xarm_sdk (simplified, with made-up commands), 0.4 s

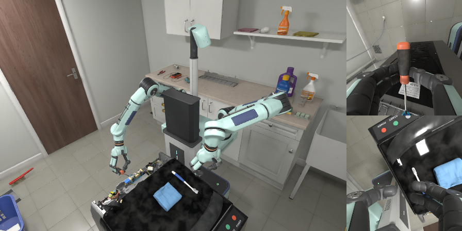R -388 -348 1091, 0 16 -99, -87 49 8, 31, tips 0 -28 159, 15 26 160, -15 25 160. L -588 192 867, -34 -29 -89, 94 -9 -33, 20, tips 0 22 176, 15 -21 177, -15 -20 177. Camera -961 -733 1869, 59 60 -54, 69 -73 -6
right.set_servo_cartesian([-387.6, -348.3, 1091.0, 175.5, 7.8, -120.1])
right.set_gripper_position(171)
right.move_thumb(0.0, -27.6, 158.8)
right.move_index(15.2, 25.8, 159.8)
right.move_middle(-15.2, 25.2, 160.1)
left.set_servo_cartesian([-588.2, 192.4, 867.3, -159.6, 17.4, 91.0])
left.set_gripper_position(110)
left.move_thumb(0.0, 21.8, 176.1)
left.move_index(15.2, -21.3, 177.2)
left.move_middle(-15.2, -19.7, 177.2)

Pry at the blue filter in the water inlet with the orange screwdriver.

right.set_servo_cartesian([-387.4, -348.4, 1090.9, 175.5, 7.8, -120.1])
right.set_gripper_position(168)
right.move_thumb(0.0, -27.3, 158.6)
right.move_index(15.2, 25.9, 159.7)
right.move_middle(-15.2, 25.1, 160.2)
left.set_servo_cartesian([-587.9, 184.9, 870.2, -159.1, 17.4, 90.9])
left.set_gripper_position(28)
left.move_thumb(0.0, 2.9, 168.2)
left.move_index(15.2, -6.3, 172.2)
left.move_middle(-15.2, -5.8, 172.3)
